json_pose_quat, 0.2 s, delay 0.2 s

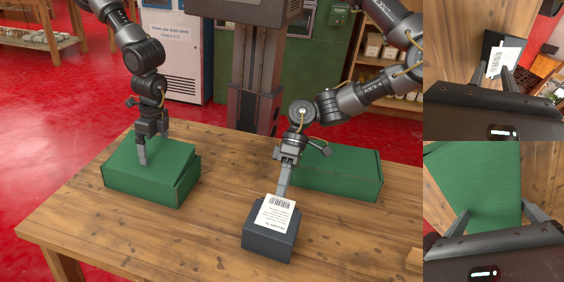R 478 -33 103, 5 1 -100, -98 -20 -5, 110. L 423 350 94, 64 11 -76, 75 12 64, 35. Base. Camera 1038 535 665, -69 -45 -56, -55 83 1
{"right": {"position": [0.478, -0.033, 0.103], "rotation": [0.020, -0.775, 0.632, -0.014], "gripper": 0.110}, "left": {"position": [0.423, 0.350, 0.094], "rotation": [0.220, 0.609, 0.715, 0.263], "gripper": 0.035}, "base": [0.000, 0.000, 0.000]}

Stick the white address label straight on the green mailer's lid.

{"right": {"position": [0.475, -0.033, 0.093], "rotation": [-0.026, -0.773, 0.633, 0.023]}, "left": {"position": [0.440, 0.353, 0.079], "rotation": [0.219, 0.609, 0.716, 0.263]}}
